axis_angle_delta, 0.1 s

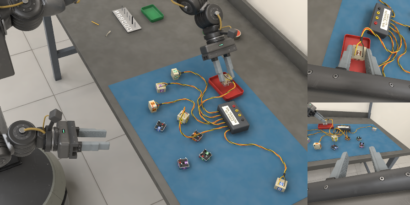R 503 318 137, 29 93 -21, 93 -21 31, 48. L 379 813 55, 72 0 -69, 0 -100 0, 28. Camera 1160 91 1061, -58 33 -75, 46 89 4

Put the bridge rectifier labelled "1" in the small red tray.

right position: 0.0 0.1 0.0
left position: 0.0 0.1 -1.9; gripper: 4.6
